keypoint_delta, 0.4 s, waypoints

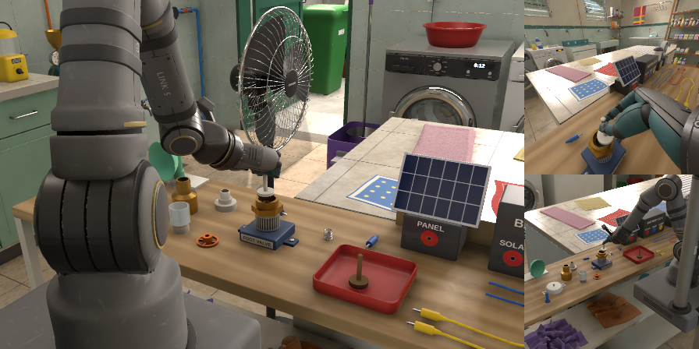R 0 350 842, 9 69 71, 99 3 -16, 0, tips 13 29 105, 15 44 106, 5 37 54. Base. Camera 494, -1 39 92, 100 2 0

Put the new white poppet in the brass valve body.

R504514513498500500498501500t501509497i501491497m500500500 B500500500
